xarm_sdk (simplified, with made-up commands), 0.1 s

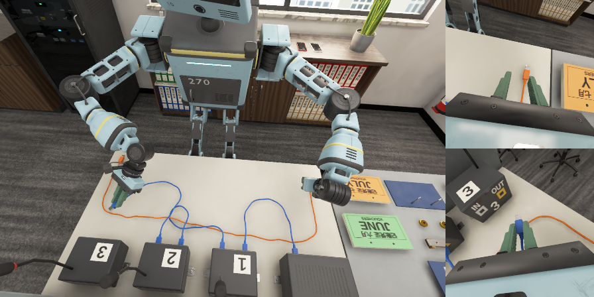R 609 -282 78, 59 -41 -70, -57 -82 0, 15. L 443 443 64, -65 3 -76, 4 100 1, 36. Base. Camera 910 99 789, -64 -2 -77, -8 100 3
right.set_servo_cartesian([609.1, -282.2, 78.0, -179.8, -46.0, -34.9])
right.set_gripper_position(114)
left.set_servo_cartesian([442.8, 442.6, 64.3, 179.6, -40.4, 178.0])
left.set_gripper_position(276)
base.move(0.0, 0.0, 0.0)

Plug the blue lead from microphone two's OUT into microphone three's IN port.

right.set_servo_cartesian([625.1, -267.9, 88.0, -179.8, -46.0, -25.4])
right.set_gripper_position(0)
left.set_servo_cartesian([442.9, 442.6, 64.0, 179.6, -40.4, 178.0])
base.move(0.1, 0.0, 0.0)
